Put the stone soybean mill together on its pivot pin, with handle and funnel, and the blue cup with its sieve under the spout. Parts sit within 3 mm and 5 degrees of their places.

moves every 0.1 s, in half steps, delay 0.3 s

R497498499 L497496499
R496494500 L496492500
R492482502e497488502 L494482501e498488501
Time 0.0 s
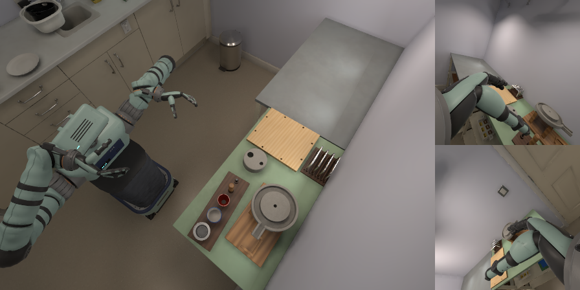C564 R415650319585500553548540422081t513490603i518589604m503590605e340669254 L458683384555534424418505443081t513510603i518411604m503411605e424701469

R491470505499500498500e492474502 L492470502499500498500e495472503
R491460505e489464504 L490460503e490456506
R490454503e487460505 L493452504e488448507
R493446499e487458505 L495446503e489444504
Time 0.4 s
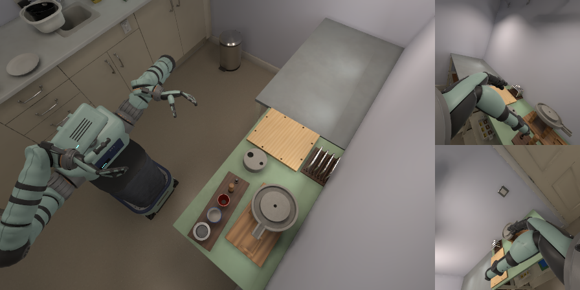C564 R414647319585500553548540422081t513490603i518589604m503590605e338666255 L458680384555534424418505443081t513510603i518411604m503411605e424698469

R497446499e488456507 L497446499e487440505
R499454498e487458505 L499452498e485442506
R499458498499500498500e489462504 L497458499e485446506
R497462499e489464504 L496460500499500498500e486448508
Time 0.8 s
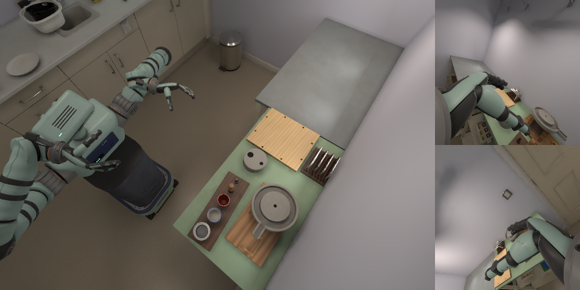C564 R413636320585500553549540422081t513490603i518589604m503590605e335656256 L457669385555533424418505443081t513510603i518411604m503411605e421686471

R497460499e489462504 L497458499e485446506
R497456499e490462506 L497456499e485444506
R497460499e491464505 L497460499e487446505
R499460498e491462505 L497458499e487446505
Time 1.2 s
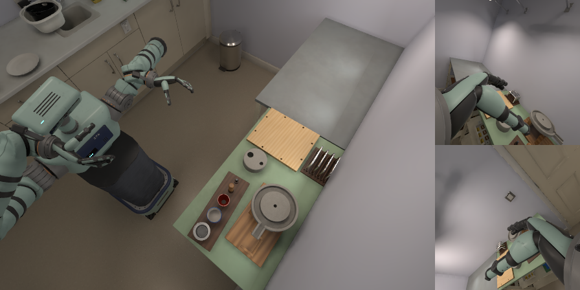C564 R413627320585500553549539422081t513490603i518589604m503590605e332647258 L457660384555533423418506443081t513510603i518411604m503411605e417674472

R499458498e491462505 L497456499e486444503
R497460499e491464505 L498460501e486446503
R496462498e491464505 L498462501e486446503
R498460497e493462504 L497460499e486444503
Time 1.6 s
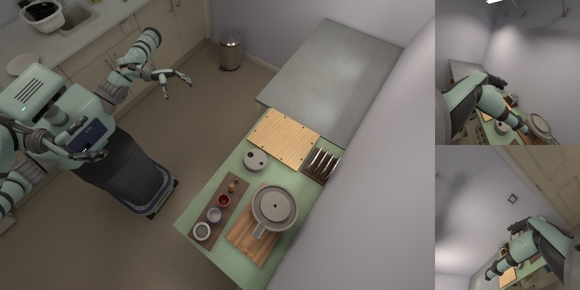C564 R414619320585500553549539422081t513490603i518589604m503590605e331641259 L457652384555533423418506443081t513510603i518411604m503411605e415665473

R499456498501500502500e494460506 L497456499501500502500e485440502
R499458498e494462506 L497456499e485440502
R499460498e493464504 L499458498e487442501
R499462498e495464503 L499460498e487444501
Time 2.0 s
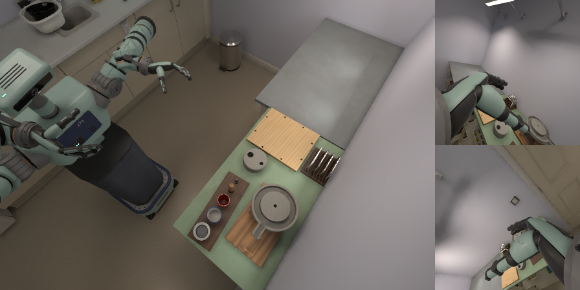C564 R414611320585500553549539422081t513490603i518589604m503590605e329632260 L457644384555533424418506443081t513510603i518411604m503411605e412654474

R499464498e497466502 L499466498e485442502
R499472498e496468500 L499472498e486444503
R499482498e497480499 L497480499e489460501
R500492496 L497492499
